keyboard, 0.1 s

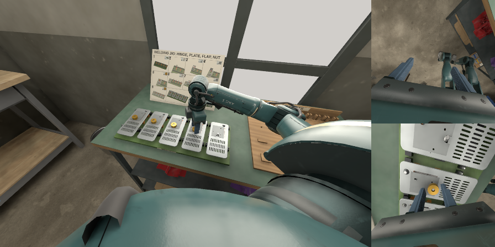R 45 425 387, 0 100 0, 20 0 -98, 38. L -419 273 32, 0 100 0, 92 0 38, 94. Base. Head -25 46. Camera 482, 0 72 70, 100 0 0

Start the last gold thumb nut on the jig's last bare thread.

R> r13
